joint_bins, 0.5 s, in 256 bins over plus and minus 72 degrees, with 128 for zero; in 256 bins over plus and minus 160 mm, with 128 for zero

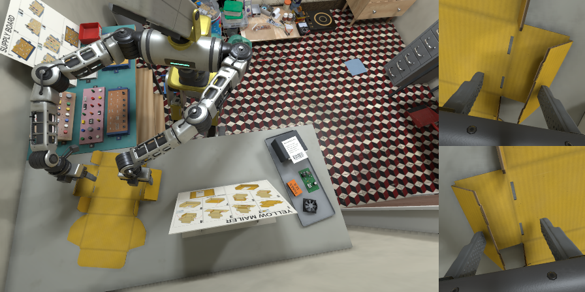R joints 96 48 -111 63 105 -68 7, 568 -372 65, 13 9 -99, -9 99 8, 76. L joints 89 -19 -103 35 93 -73 59, 546 -125 66, 18 -6 -98, -7 99 -7, 76. Torso joints 408. Base. Camera 626 207 935, -32 -2 -95, -14 99 3

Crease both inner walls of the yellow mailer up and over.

120 126 127 103 138 129 104 177 130 152 121 163 126 137 139 176 126 128 128 128
